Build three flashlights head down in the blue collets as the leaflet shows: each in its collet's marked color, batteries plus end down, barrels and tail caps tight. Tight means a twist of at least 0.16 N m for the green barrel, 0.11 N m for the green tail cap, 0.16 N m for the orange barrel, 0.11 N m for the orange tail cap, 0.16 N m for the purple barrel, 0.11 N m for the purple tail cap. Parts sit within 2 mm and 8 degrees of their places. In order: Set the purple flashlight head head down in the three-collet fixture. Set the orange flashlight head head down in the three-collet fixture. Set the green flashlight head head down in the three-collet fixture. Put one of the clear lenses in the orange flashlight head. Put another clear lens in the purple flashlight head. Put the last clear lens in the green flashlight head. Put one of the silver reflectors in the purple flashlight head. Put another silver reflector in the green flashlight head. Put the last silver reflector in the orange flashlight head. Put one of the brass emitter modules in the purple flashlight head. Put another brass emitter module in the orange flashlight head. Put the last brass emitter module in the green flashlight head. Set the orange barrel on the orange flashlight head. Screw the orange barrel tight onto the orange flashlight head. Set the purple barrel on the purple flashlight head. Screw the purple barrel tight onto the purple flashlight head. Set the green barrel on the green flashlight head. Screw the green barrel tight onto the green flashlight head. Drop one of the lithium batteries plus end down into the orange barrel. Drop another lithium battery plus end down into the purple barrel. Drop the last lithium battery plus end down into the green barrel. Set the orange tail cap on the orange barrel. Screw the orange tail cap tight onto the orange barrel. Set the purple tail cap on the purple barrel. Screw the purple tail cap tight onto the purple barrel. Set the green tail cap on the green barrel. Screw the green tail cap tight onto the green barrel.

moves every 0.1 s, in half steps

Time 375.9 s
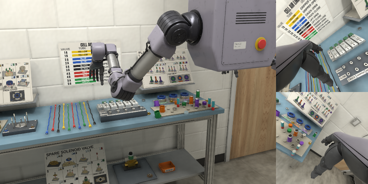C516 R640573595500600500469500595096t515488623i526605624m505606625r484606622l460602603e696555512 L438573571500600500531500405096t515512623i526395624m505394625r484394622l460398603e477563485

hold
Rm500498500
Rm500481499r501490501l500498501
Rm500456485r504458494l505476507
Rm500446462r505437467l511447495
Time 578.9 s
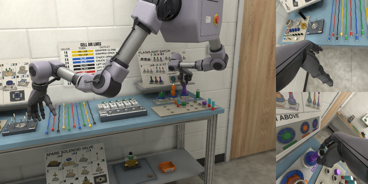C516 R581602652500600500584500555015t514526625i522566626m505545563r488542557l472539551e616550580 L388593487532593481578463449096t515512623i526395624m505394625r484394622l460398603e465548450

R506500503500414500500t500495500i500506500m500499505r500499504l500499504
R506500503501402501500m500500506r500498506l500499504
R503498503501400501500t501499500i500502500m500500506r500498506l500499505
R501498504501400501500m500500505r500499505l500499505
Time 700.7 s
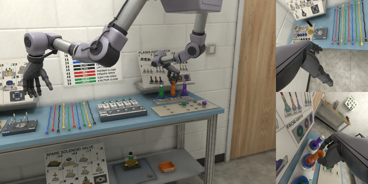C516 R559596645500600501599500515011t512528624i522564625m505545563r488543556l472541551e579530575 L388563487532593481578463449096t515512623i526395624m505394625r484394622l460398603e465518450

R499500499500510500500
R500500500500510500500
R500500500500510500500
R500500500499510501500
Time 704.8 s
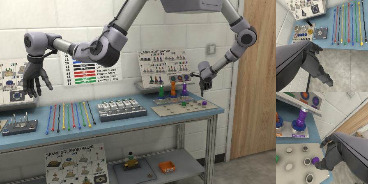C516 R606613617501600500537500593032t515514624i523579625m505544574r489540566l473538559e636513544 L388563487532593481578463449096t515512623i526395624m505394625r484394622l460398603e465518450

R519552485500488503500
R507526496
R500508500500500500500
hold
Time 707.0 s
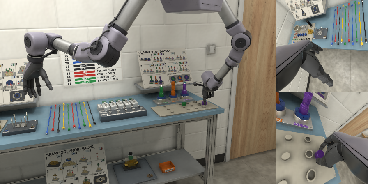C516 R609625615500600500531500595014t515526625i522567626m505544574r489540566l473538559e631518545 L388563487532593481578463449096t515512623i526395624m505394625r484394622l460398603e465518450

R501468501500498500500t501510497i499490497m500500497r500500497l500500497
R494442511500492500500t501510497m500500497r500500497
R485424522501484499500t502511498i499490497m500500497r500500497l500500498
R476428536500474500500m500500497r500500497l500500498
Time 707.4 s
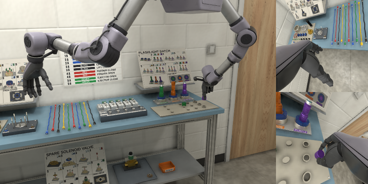C516 R608615617500600500526500597013t514527624i522566625m505544570r489540562l473538556e638512545 L388563487532593481578463449096t515512623i526395624m505394625r484394622l460398603e465518450

R470444544500466500500m500500497r500500497l500500498
R466452551500462500500m500500497r500500497l500500498
R464454550500462500500
R466454551500462500500m500500497r500501497l500501498
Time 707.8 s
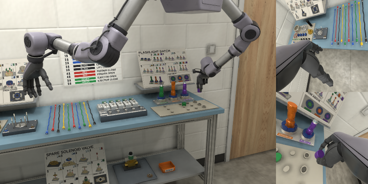C516 R601604626500600500501500600013t514527624i522566625m505544567r489540559l473538554e644506554 L388563487532593481578463449096t515512623i526395624m505394625r484394622l460398603e465518450

R466454551500462500500
R466456551501462501500m500500497l500501498
R466456548501462501500m500501498r500501499l500501499
R464460550500462500500
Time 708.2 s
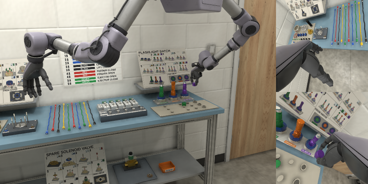C516 R594595636500600500474500597013t514527624i522566625m505544563r488542556l473539552e648500566 L388563487532593481578463449096t515512623i526395624m505394625r484394622l460398603e465518450

R464466553500462500500
R464478550500462500500
R466486548500462500500
R467494550500462500500
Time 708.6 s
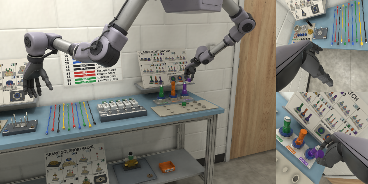C516 R587590647500600500449500586013t514527624i522566625m505545563r488542556l472539552e647497578 L388563487532593481578463449096t515512623i526395624m505394625r484394622l460398603e465518450

R470498547500466500500
R476506533500474500500
R485514519500484500500
R494512508
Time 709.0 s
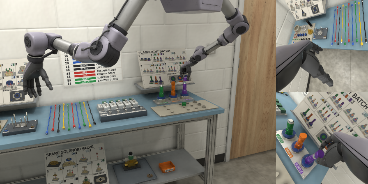C516 R582590654500600500435500576013t514527624i522566625m505545563r488542556l472539552e642499583 L388563487532593481578463449096t515512623i526395624m505394625r484394622l460398603e465518450

R497504503
hold
hold
R500502497
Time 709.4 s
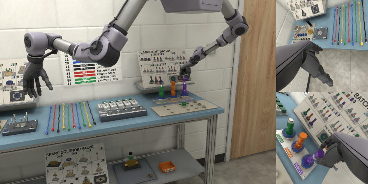C516 R581591654500600500433500575013t514527624i522566625m505545563r488542556l472539552e641500583 L388563487532593481578463449096t515512623i526395624m505394625r484394622l460398603e465518450

R500504497499500501500
R500506497
R499506499
Rt503511497r500501500l500501499
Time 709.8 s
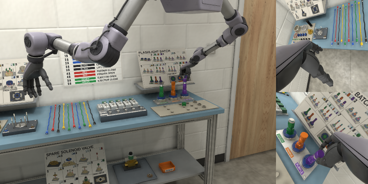C516 R581593654499600499433500575013t514527624i522566625m505545563r488542556l472539551e641501582 L388563487532593481578463449096t515512623i526395624m505394625r484394622l460398603e465518450

R500506500
R501512501
R500518500
R499514499
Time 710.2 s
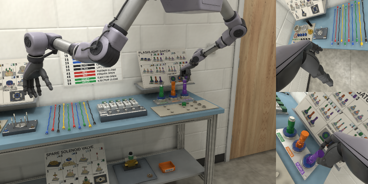C516 R581595654499600499433500575013t515527624i522566625m505545563r488543556l472540551e639503581 L388563487532593481578463449096t515512623i526395624m505394625r484394622l460398603e465518450

hold
hold
hold
R501502499500520500500
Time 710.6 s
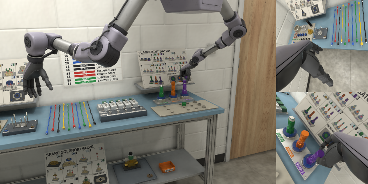C516 R581595654499600499433500575013t515527624i522566625m505545563r488543556l472540551e639504581 L388563487532593481578463449096t515512623i526395624m505394625r484394622l460398603e465518450

R501502499500542500500
R502502496500568500500
R500502497500586500500
R499502496500598500500
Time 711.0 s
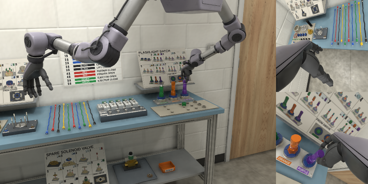C516 R581595654499600499478501598013t515528624i522566625m505545563r488543556l472540551e636510575 L388563487532593481578463449096t515512623i526395624m505394625r484394622l460398603e465518450

R499502496501604499500
R499502496501608499500
R499502496501610499500
R497502497500610500500
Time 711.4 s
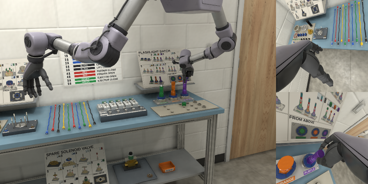C516 R581595653498600500542500591013t515528624i522566625m505545563r488543556l472540551e622521570 L388563487532593481578463449096t515512623i526395624m505394625r484394622l460398603e465518450

R496502496499608499500
R496502496499608499500
R494502497500608497500
R496502498499608499500
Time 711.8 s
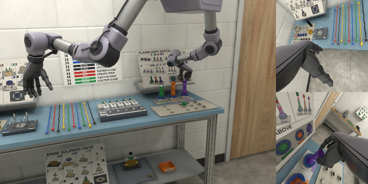C516 R581595653498600502593501538013t515528624i522566625m505545563r488543556l472540551e603527576 L388563487532593481578463449096t515512623i526395624m505394625r484394622l460398603e465518450

R496502498497610497500
R496502498497606497500
R496502498499604499500
R496502498497588500500t503509498i499489497
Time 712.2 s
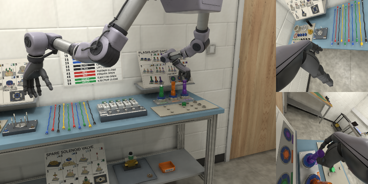C516 R580596653500600502593501464013t515528624i522566625m505545563r488543556l472540551e589524590 L388563487532593481578463449096t515512623i526395624m505394625r484394622l460398603e465518450

R499500499497568500500
R499500499497540500500
R499502499500518500500
R499502499500504500500
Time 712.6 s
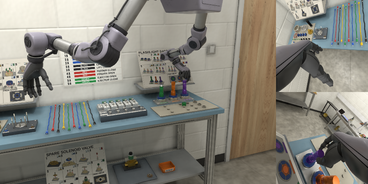C516 R580595653501600502577500436013t516527624i522566625m505545563r488543556l472540551e585520596 L388563487532593481578463449096t515512623i526395624m505394625r484394622l460398603e465518450

hold
Rt502508498i499490497
Rt501504499i500496499
R500502500500498500500t500499500i500501500
hold
R499502499500498500500t500499500i500501500
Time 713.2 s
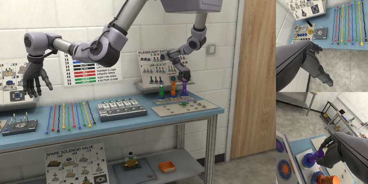C516 R580596653501600501577500437015t516526624i522568625m505545563r488543556l472540551e585520596 L388563487532593481578463449096t515512623i526395624m505394625r484394622l460398603e465518450

R500502497500482500500t500499500
R501500499500462500500t500498500i500502500
R504500499500432500500t500496500i500504500
R504500502500408500500
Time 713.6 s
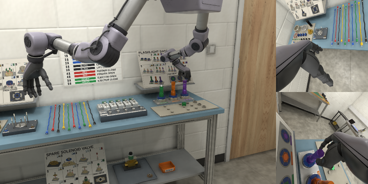C516 R580595653500600501594500467020t516523624i523571625m505545563r488543556l472540551e588523592 L388563487532593481578463449096t515512623i526395624m505394625r484394622l460398603e465518450

R504502499500392500500i500501500m500500501
R504502499500390500500m500499505r500498504l500499504
R506500500501388501500t500499500i500501500m500498507r500497506
R504500502501386501500i500501500m500499507r500497507l500499504
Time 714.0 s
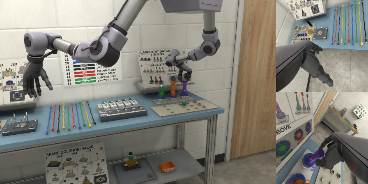C516 R581596653500600500594500533021t516522624i523572625m505544567r488541560l472539554e601527578 L388563487532593481578463449096t515512623i526395624m505394625r484394622l460398603e465518450

R504498502503384500500m500500506r500499506l500499504
R503498503503386500500t499499500l500499504
R503500503501386501500l500499503
R503500506500388503500m500500501r500500501l500499502
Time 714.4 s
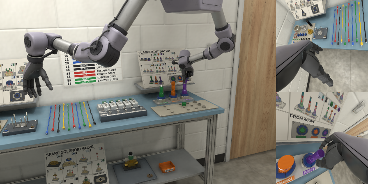C516 R581596653500600500532500595022t515521624i523572625m505544573r489540565l473538559e621522570 L388563487532593481578463449096t515512623i526395624m505394625r484394622l460398603e465518450

R501498504500384503500
R501498504500388503500
R500498503500400503500
R501498504501414501500
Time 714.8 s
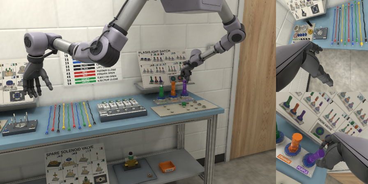C516 R581596653501600499458501591022t515521624i523572625m505543574r489540566l473537559e635510575 L388563487532593481578463449096t515512623i526395624m505394625r484394622l460398603e465518450

R501496504500424503500
R500498503500432503500
R498498504500436503500
R499500501500438500500
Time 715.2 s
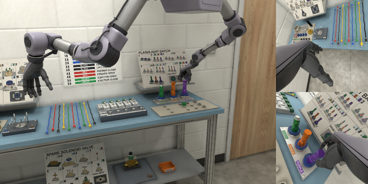C516 R581596654500600500422500562022t515521624i523572625m505543574r489540566l473537559e639502584 L388563487532593481578463449096t515512623i526395624m505394625r484394622l460398603e465518450

R498498504500436500500
R497498503499434499500
R496496501499432501500
R494496500499432501500
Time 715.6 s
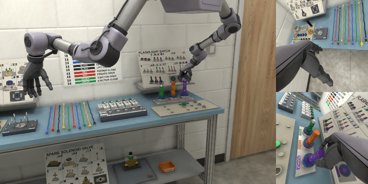C516 R581596654500600501402500521022t515521624i523572625m505543574r489540566l473537559e636497595 L388563487532593481578463449096t515512623i526395624m505394625r484394622l460398603e465518451

R496496501499416501500
R496498501497400500500
R494498500497390500500
R494498497499386499500
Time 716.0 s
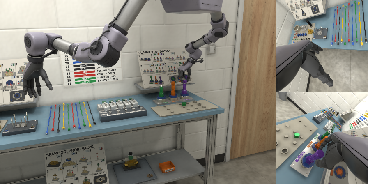C516 R580596654499600501412500453022t515521624i523572625m505543574r489540566l473537559e622503602 L388563487532593481578463449096t515512623i526395624m505394625r484394622l460398603e465518451

R496498496499386499500
R496498496497384497500
R496498496499386496500
R496498496499388496500
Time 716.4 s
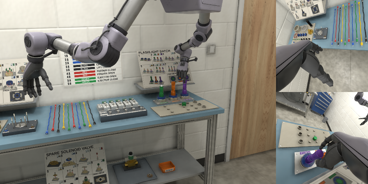C516 R580596654498600501472501404023t515521624i523572625m505543574r489540566l473537559e597509608 L388563487532593481578463449096t515512623i526395624m505394625r484394622l460398603e465518451

R500498494499402496500
R500498497499426496500
R501498499500456494500
hold
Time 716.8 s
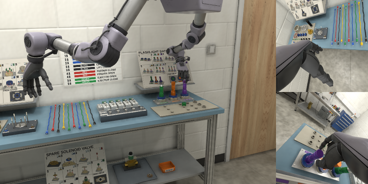C516 R580595653499600500517500401022t515521624i523572625m505543574r489540566l473537559e586512607 L388563487532593481578463449096t515512623i526395624m505394625r484394622l460398603e465518450

R500500500500496497500
hold
hold
R501498501
R504498502500502500500t501503500i500497500
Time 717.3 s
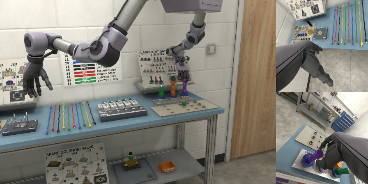C516 R580595653500600500517500402022t515521624i523572625m505543574r489540566l473537559e586512607 L388563487532593481578463449096t515512623i526395624m505394625r484394622l460398603e465518450

Rt500504500i499496500
R503500500i499496500
Rt500503500i500496500
R500500500500504500500t500503500i499496500
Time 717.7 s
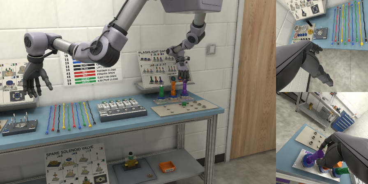C516 R580595653500600500516500401016t515525624i522567626m505543574r489540566l473537559e586512607 L388563487532593481578463449096t515512623i526395624m505394625r484394622l460398603e465518450

R501500501500520500500i499496500
R500500503500542500500t500499500i500499500
R501500504500572500500t501503500i500496499r500500499
R501502504500596500500t501508498i499492497m500500497r500500497l500500498
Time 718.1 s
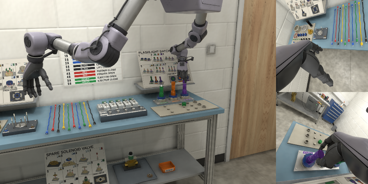C516 R580595654501600501480501402014t515525624i522566626m505543574r489540565l473537559e590510609 L388563487532593481578463449096t515512623i526395624m505394625r484394622l460398603e465518450

R504500504500610500500t501510498i499491497
R503500503500612503500t502510497i499490497m500500497r500500497l500500497
R504500502500614503500m500500497r500500497
R506500503500612503500t503510498m500500497r500500497l500500498
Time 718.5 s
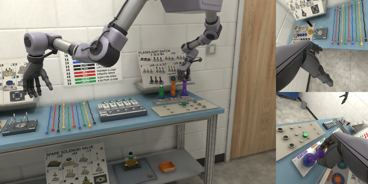C516 R581596655501600500422501437013t514527623i522565625m505544570r489540562l473537556e612507605 L388563487532593481578463449096t515512623i526395624m505394625r484394622l460398603e465518450

R506500503500614503500m500500497r500500497l500500498
R506500500501612501500
R506500497501596501500m500500497r500501497l500501498
R504500496501582501500
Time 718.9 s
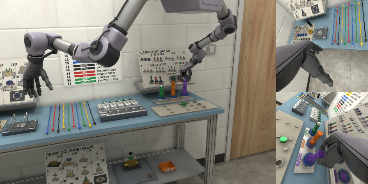C516 R582595655502600499401502514013t514527624i522565625m505544566r488541558l473538554e633498598 L388563487532593481578463449096t515512623i526395624m505394625r484394622l460398603e465518450

R504502499501572501500m500500497l500501498
R501502499503566503500m500501498r500501499l500501498
R501500499504562502500
R500500497503558500500
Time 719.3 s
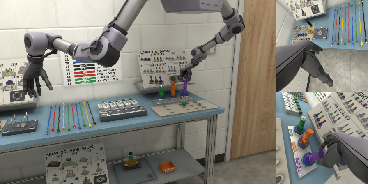C516 R582595655501600499418501557013t514527624i522565625m505544563r488542556l472539552e639498589 L388563487532593481578463449096t515512623i526395624m505394625r484394622l460398603e465518450

R500502497503560500500m500501499r500501499l500501499
R500502497503564500500
R500502497503568500500
R500500497503570500500
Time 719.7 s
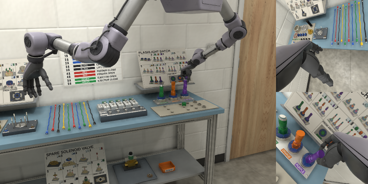C516 R582595654500600499451501587014t514527624i522565625m505545563r488543555l472540551e638506579 L388563487532593481578463449096t515512623i526395624m505394625r484394622l460398603e465518450

R499502496501582499500
R499502496501598499500
R499502496501610499500
R499500496501612499500
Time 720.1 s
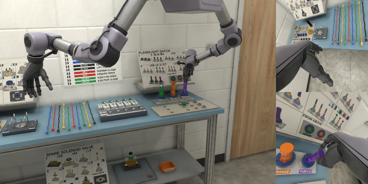C516 R583595654499600500519501598014t514527624i522565625m505545563r488543555l472540551e630515571 L388563487532593481578463449096t515512623i526395624m505394625r484394622l460398603e465518450

R499500496501614499500
R496502496500612497500
R496502496500614497500
R494500497497612497500
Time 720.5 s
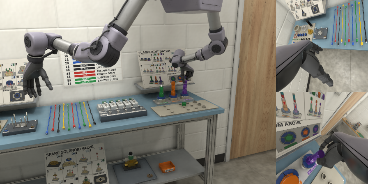C516 R582596653499600501583500556014t514527624i522565625m505545563r488543555l472540551e611525573 L388563487532593481578463449096t515512623i526395624m505394625r484394622l460398603e465518450

R494500497497612497500
R496500498497614497500
R496500498497612497500
R496500498497612497500
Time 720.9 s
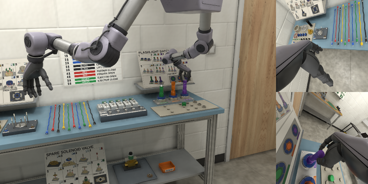C516 R581596653499600501598501480014t514527624i522565625m505545563r488543555l472540551e593525586 L388563487532593481578463449096t515512623i526395624m505394625r484394622l460398603e465518450

R496500498497594497500
R497498500497574500500
R499500499497542500500
R500500500499518499500t503508498i499493498
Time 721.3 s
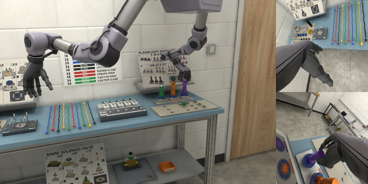C516 R581596653500600500579500439014t514527624i522565625m505545563r488543555l472540551e586521596 L388563487532593481578463449096t515512623i526395624m505394625r484394622l460398603e465518450

Rt503504499i499496499m500499501r500500501l500500501
Rm500499502r500500502
Rt502504499i500496499m500499502r500499502l500499502
Rt501502500i500498500m500501500r500499500l500499500
R500500500500498500500t499500500i500500499m500501498r500500498l500500499
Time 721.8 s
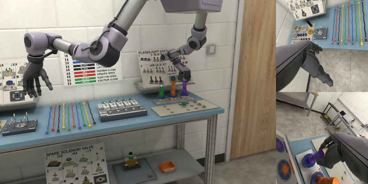C516 R581596653501600500579500438015t516526624i522566625m505545564r488542557l472539552e585520596 L388563487532593481578463449096t515512623i526395624m505394625r484394622l460398603e465518450

Ri500501500
R499500499500498500500t499500500r500501499
R500500500500484500500t500499500i500501500
R501500499500464500500t500498500i500502500
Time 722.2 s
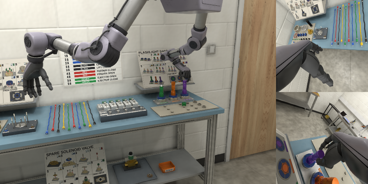C516 R581595653501600500582500442017t515525624i522567625m505545562r488543555l472540551e586521596 L388563487532593481578463449096t515512623i526395624m505394625r484394622l460398603e465518450

R503502497500436500500t500496500i500503500
R504502499501412501500i500503500m500500501r500500501
R504502499500394500500i500503500m500499505r500499505l500499504
R504500499500388500500m500498507
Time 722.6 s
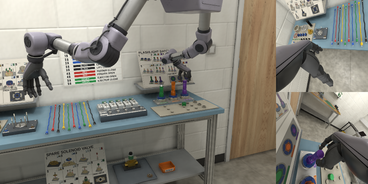C516 R581596653500600500599500485021t515521624i523570625m505545563r488543556l472540551e593526585 L388563487532593481578463449096t515512623i526395624m505394625r484394622l460398603e465518450

R504500502501386501500m500498508r500499505l500499505
R506500500501386501500m500500506r500499505l500499504
R507500502501388501500m500500504r500499505l500499504
R503500503501386501500
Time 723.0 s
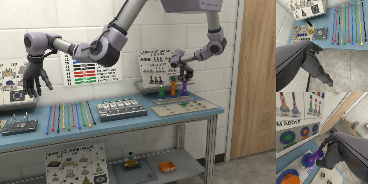C516 R582596653500600499573500568022t515521624i523572625m505543573r489541564l473538558e611525573 L388563487532593481578463449096t515512623i526395624m505394625r484394622l460398603e465518450

R503498506501388501500m500500501r500499502
R503498503501386501500
R503498503503386503500
R501500504501388504500
